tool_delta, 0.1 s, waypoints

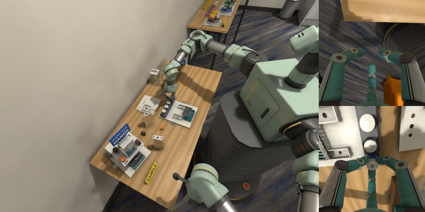R 24 814 699, 0 100 -1, -46 0 89, 19, tips 0 -16 146, 16 9 146, -16 9 146. L 100 744 97, 0 100 0, -9 0 100, 34, tips 0 25 147, 22 -12 147, -22 -13 147. Base. Camera 884, -6 79 61, 100 7 0

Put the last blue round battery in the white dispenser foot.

R499501511499500501485t500518491i478487486m523487486 L500500500500500500501i500500500m500500500 B500500500
